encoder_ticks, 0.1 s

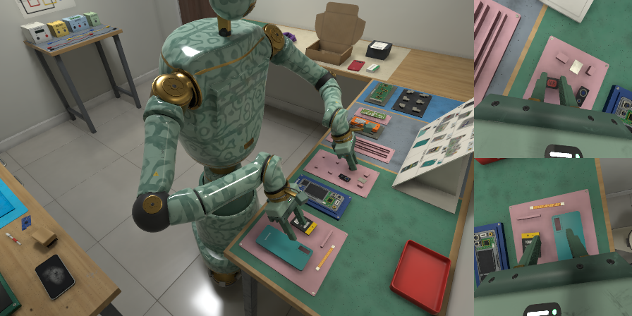R joints 64 54 -77 126 67 -95 -81, 472 -211 79, 50 2 -87, 4 -100 0, 50. L joints 49 40 -65 114 59 -107 -71, 497 193 26, 49 10 -87, 20 -98 0, 24. Torso joints 324. Base. Camera 629 -642 752, -48 57 -67, 79 61 -4
2778,2660,1177,3483,2808,971,1128,50,2607,2498,1313,3343,2718,834,1237,24,324,0,0,2048

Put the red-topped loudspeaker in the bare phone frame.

2778,2660,1177,3483,2808,971,1128,50,2619,2496,1319,3367,2751,794,1257,21,324,0,0,2048
